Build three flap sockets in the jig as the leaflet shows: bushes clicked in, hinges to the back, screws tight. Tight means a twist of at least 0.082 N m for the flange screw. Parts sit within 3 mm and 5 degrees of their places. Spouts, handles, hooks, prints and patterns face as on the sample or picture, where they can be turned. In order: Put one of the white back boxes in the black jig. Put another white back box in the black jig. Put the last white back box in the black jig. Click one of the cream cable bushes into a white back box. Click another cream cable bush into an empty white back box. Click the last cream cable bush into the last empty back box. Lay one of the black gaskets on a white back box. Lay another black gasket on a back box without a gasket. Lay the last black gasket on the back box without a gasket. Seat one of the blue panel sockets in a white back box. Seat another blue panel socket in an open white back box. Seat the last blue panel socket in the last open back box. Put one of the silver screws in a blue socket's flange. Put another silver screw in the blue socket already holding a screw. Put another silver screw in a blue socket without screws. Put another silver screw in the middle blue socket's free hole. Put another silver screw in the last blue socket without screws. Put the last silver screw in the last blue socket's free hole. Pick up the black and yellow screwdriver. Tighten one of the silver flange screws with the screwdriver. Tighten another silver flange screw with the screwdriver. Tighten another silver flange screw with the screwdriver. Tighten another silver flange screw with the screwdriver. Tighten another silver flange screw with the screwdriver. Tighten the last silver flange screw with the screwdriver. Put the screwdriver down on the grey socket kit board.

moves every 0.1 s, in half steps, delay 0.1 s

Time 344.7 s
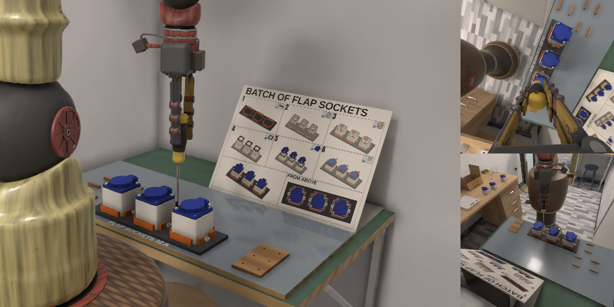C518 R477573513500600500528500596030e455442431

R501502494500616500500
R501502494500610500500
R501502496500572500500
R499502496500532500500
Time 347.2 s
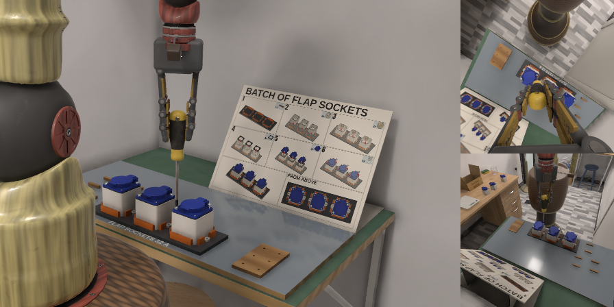C518 R476572513500600500401500486030e455442431

R499496496500384500500
R499496494500386500500
R499496494500386500500
R501496496500386500500
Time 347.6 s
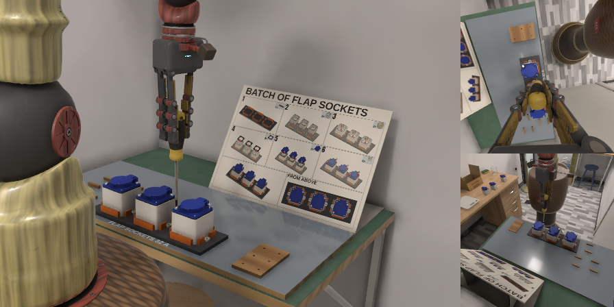C518 R476572513500600500442500419030e455442431

R501496496500384500500
R501496496500384500500
R501496496500384500500
R501498496500392500500
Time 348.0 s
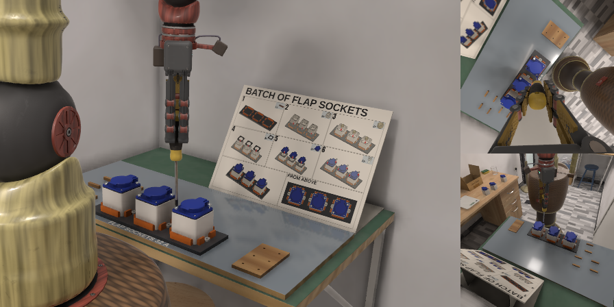C518 R476572513500600500519500402030e455441430

R501502496500430500500
R501508496502478500500
R501506496502540500500
R499502496500586500500
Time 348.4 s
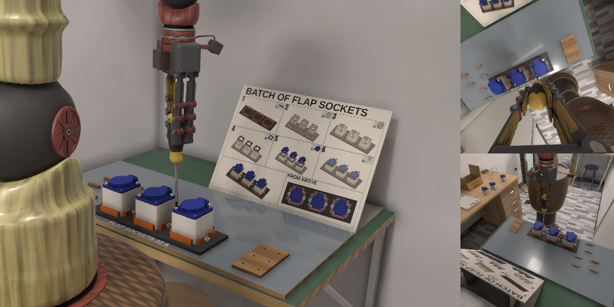C518 R476573513500600500554500416030e455442431

R500502498500612500500
R500502498500616500500
R500502498500616500500
R500502498500616500500
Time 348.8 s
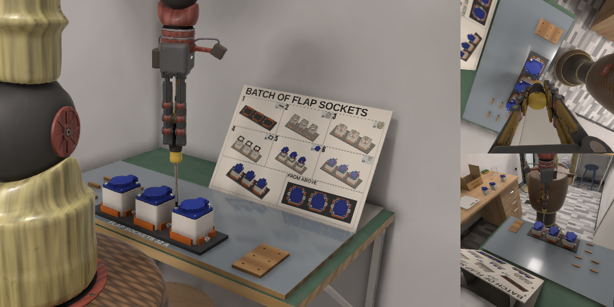C518 R476573513500600500481500402030e455442431

R502502498500616500500
R502502498500616502500
R502502498500618502500
R502502498500618500500
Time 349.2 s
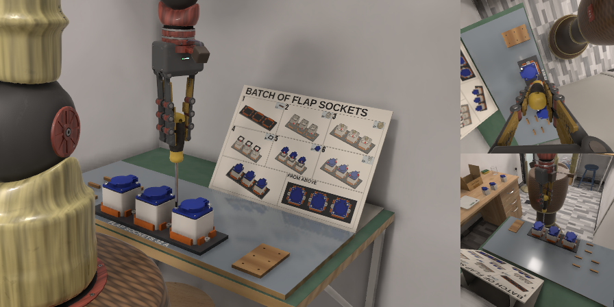C518 R476573513500600500416500446030e455442431

R502502498500616500500
R502502498500616500500
R502502498500616500500
R503502495500616500500
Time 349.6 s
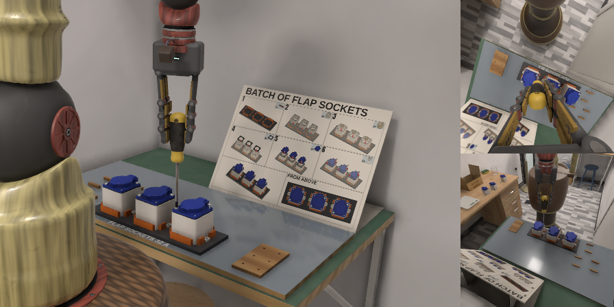C518 R477573513500600500403500523030e455442432

R503502495502616500500
R503502495502618500500
R501502496500618500500
R501502496500616500500
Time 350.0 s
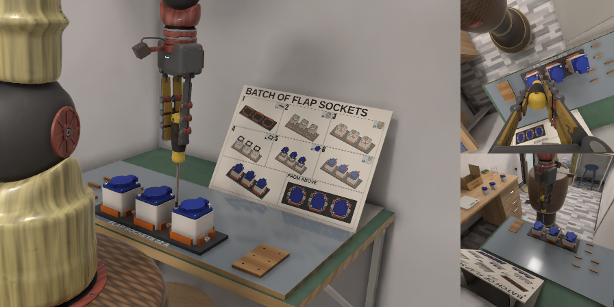C518 R477573513500600500450500587030e456442432

R501502496500616500500
R501502494500616500500
R501502494500618500500
R501502494500616500500
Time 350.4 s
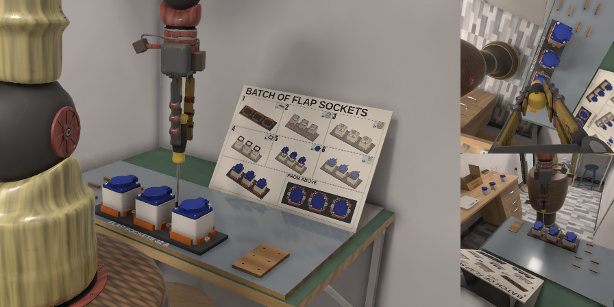C518 R477573513500600500528500596030e456442432

R501502494500616500500
R499502494500610500500
R499502496500572500500
R499502496500530500500
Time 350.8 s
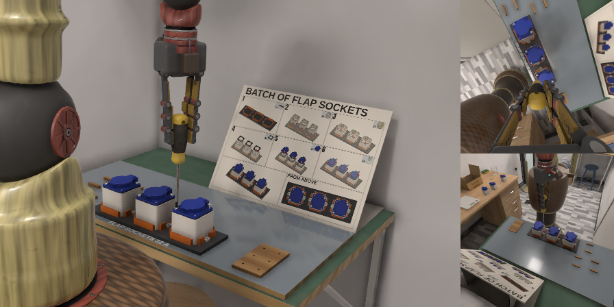C518 R477574513500600500587500550030e456442431

hold
hold
R501494496
R501490496500494500500
R502488498500456500500
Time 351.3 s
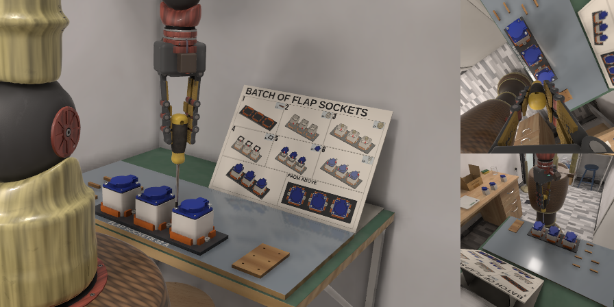C518 R477574513500600500589500545030e456442431

R500492498500414500500
R500494498500390500500
R500496498500386500500
R502496500500384500500
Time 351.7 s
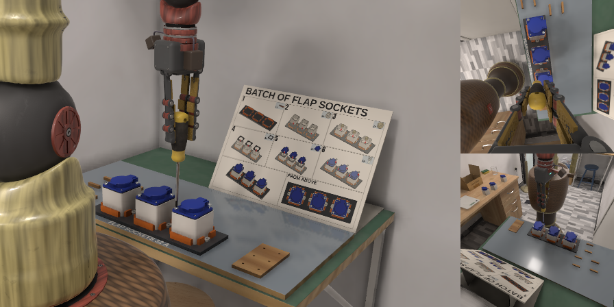C518 R477573513500600500558500582030e455442431

R500496500500384500500
R500496498500386500500
R500496498500386502500
R500496498500384502500
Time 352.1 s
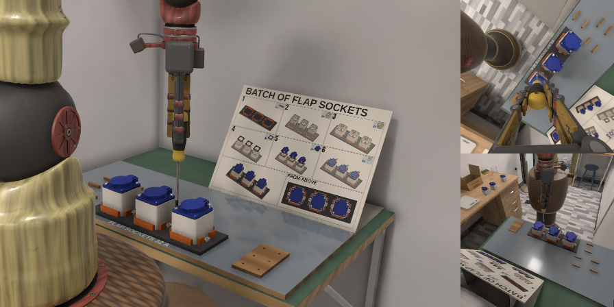C518 R477572513500600500481500598030e455442431

R500496498500384500500
R500496498500386500500
R497496496500386500500
R499496496500384500500
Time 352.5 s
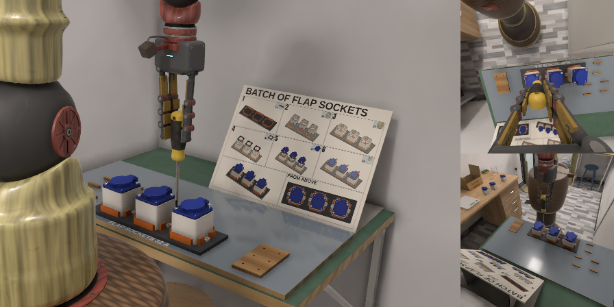C518 R477572513500600500416500554030e455442431

R499496496500384500500
R499496496500386500500
R499496496500386500500
R499496494500384500500
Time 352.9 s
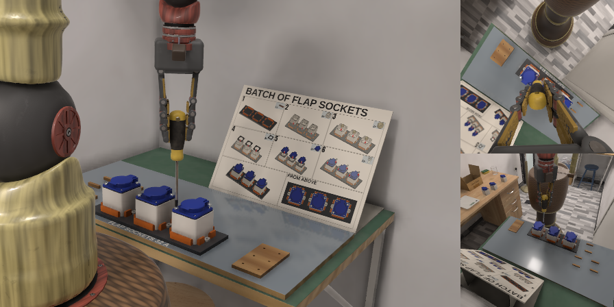C518 R476572513500600500403500476030e455442431

R499496494500384500500
R501496496500384500500
R501496496500386502500
R501496496500386502500
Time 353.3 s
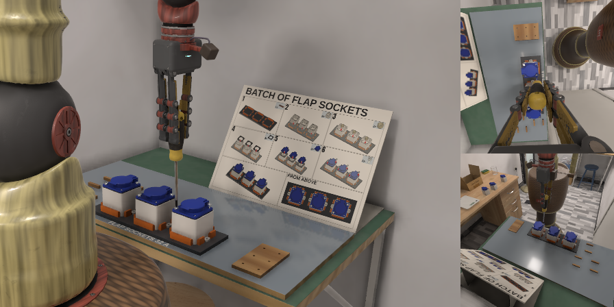C518 R476572513500600499450500413030e455442431

R501498494502386500500
R501498496502384500500
R501498496500392500500
R501502496500430500500
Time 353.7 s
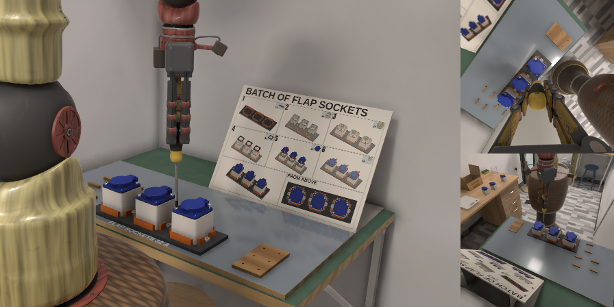C518 R476573512500600500528500404030e455441430

R501508496500478500500
R499506496500538500500
R500502498500582500500
R500502498500606500500
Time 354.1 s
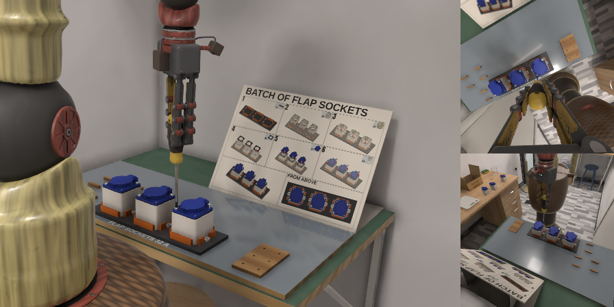C518 R476574513500600500548500412030e455442431

R500502498500612500500
R500502498500614500500
R500502498500614500500
R502502498500614500500
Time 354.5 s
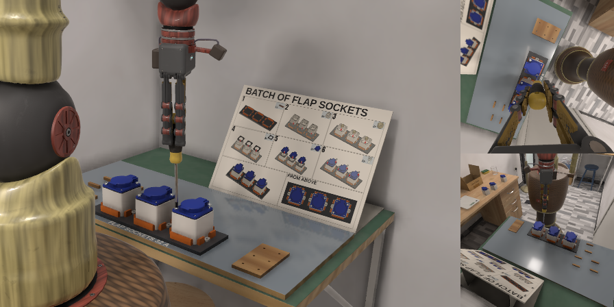C518 R476574513500600500475500403030e455442431

R502502498500612502500
R502502498500612502500
R502502498500614500500
R502502498500614500500
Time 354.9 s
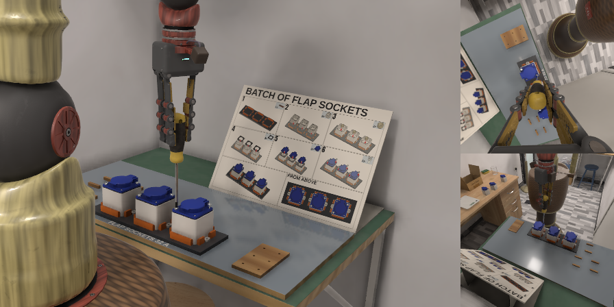C518 R476574513500600500414500448030e455442432

R501502496500614500500
R501502496500614500500
R501502496500616500500
R501502496500616500500
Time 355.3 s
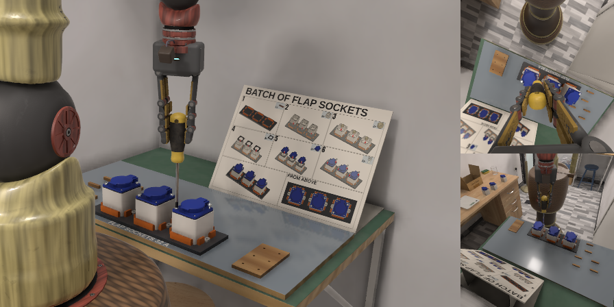C518 R477574513500600500403500523030e455442432

R503502495500614500500
R503502495500614500500
R503502495500616500500
R501502494502618500500
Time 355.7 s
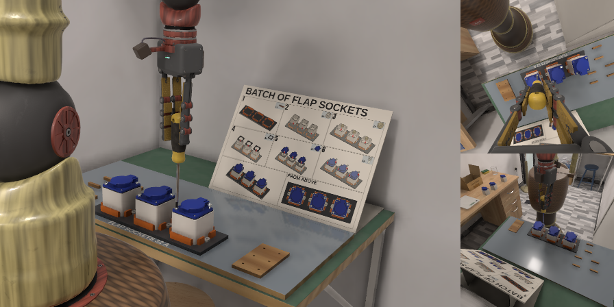C518 R477574513500600500447500585030e456442432

R501502494502610500500
R501502494500574500500
hold
hold
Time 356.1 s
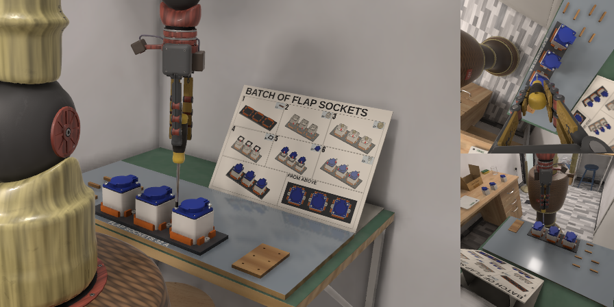C518 R477574513500600501511499599030e456442431

hold
R499500496500496500500
R499498496500488500500
R501488496500488500500
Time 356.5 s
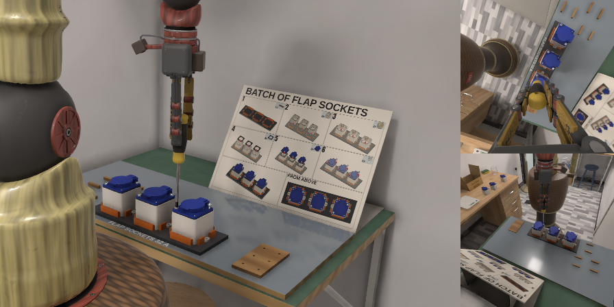C518 R477574513500600501511499599030e456442431

R504474497500492500500
R510462498500490500500
R521460502500482500500
R540466504500474500500
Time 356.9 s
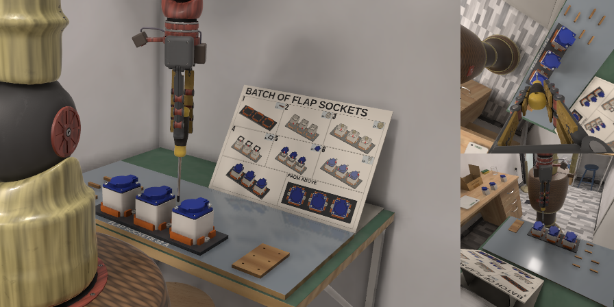C518 R478569513500600500502500600030e455441430

R555474509500470500500
R561482510498468500500
R557488510500470500500
R542490506500476498500
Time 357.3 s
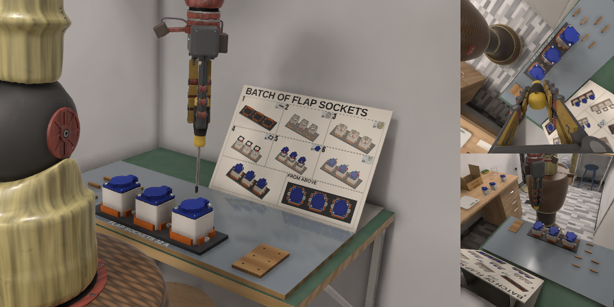C518 R489565515499600499481500598030e459441431

R527492501502478498500
R512494498502452498500
R504496497500420500500
R500496498500400500500
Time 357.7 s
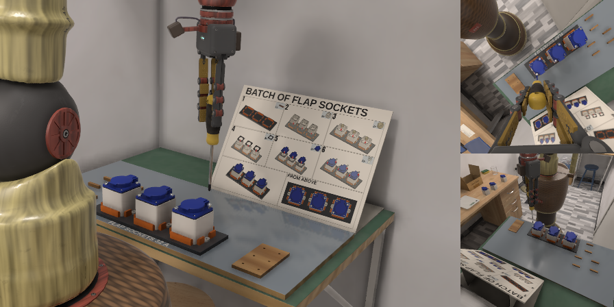C518 R494564516500600500455500589030e461442432

R500496500500396500500
R500496498500396500500
R499496496500396500500
R499496496500396500500
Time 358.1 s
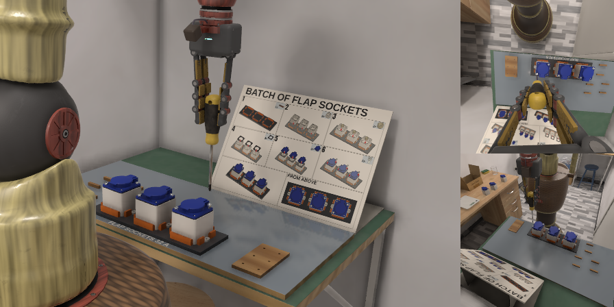C518 R494564517500600500407500537030e461442432

R499496496500396500500
R497496496500394500500
R499496496500394500500
R499496496500396500500
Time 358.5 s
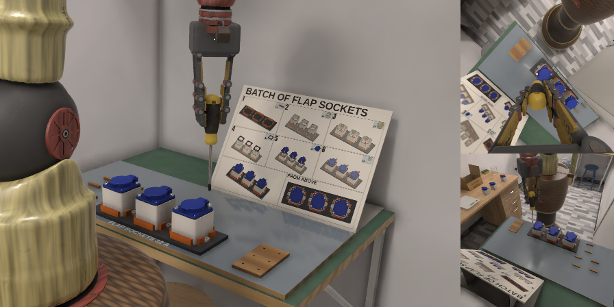C518 R493564517500600500407500464030e461442432

R501496494500396500500
R501496494500396500500
R501496494500396500500
R499498496500396500500
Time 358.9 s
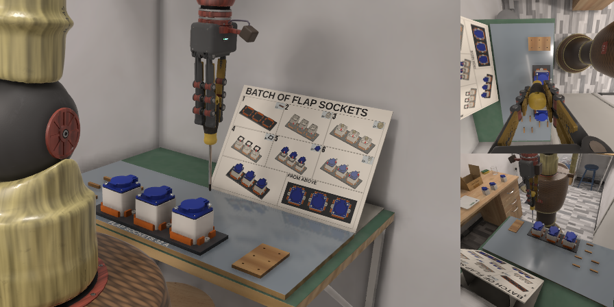C518 R493564516500600500454500411030e461442432

R499498496500402500500
R501496496500436500500
R501496496500474500500
hold
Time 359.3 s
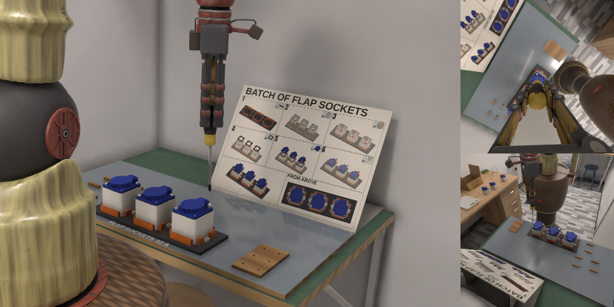C518 R493564516500600500508500400030e460442432

hold
hold
R502502498500510502500
R502510498500522502500
R501518496500534500500
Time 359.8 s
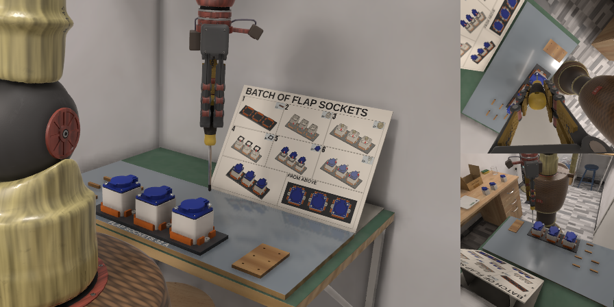C518 R493564516500600500506500400030e461442432

R501520496502538498500
R499518496502538500500
R499518496500536500500
R502516498500526500500
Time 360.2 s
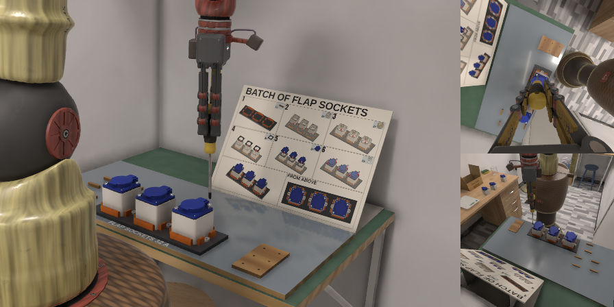C518 R493569516500600500481500402030e461443433

R502516498500520500500
R502508498500548500500
R499502496500586500500
R500504498500610500500
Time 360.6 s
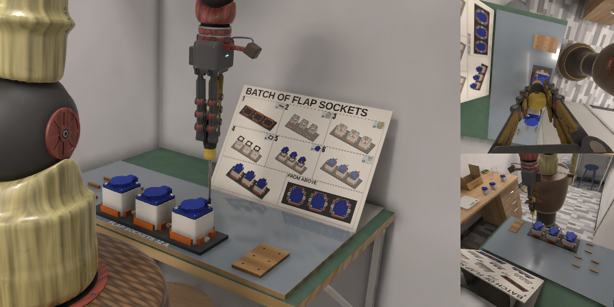C518 R493572516500600500459500409030e462444435

R502502498500616500500
R502502498500616500500
R502502498500616500500
R502502498500614500500
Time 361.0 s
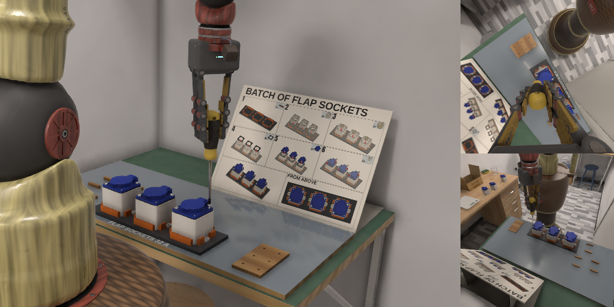C518 R493572516500600500406500465030e462444435

R503502495500614500500
R503502495502616500500
R503502495502616500500
R501502496500616500500
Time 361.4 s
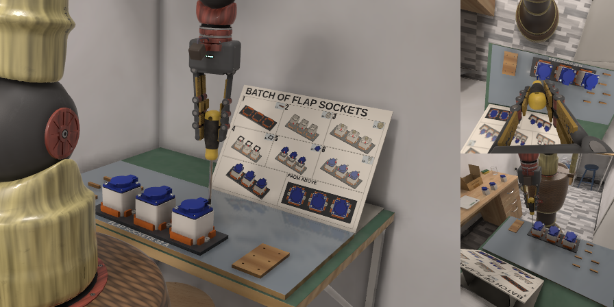C518 R494572517500600500410500543030e462444436

R501502496500616500500
R501502496500616500500
R501502494502616500500
R501502494502616500500
